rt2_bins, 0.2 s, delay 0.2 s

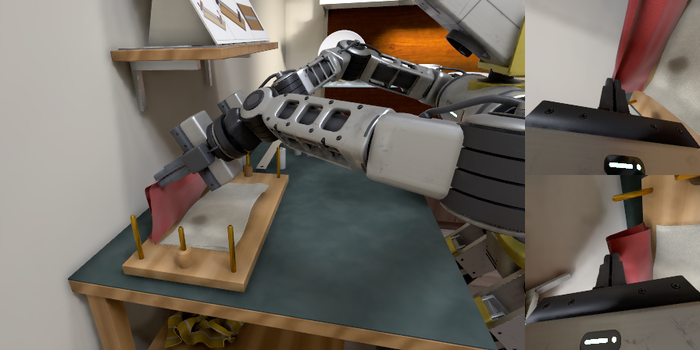R 616 99 134, 86 0 -52, -52 0 -86, 2. L 616 297 132, 85 0 -52, -52 0 -85, 2. Base. Camera 335 738 342, 23 -89 -39, -97 -23 -3

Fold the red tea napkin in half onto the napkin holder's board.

0 121 128 121 128 132 128 255 121 128 122 128 133 128 255 128 128 128
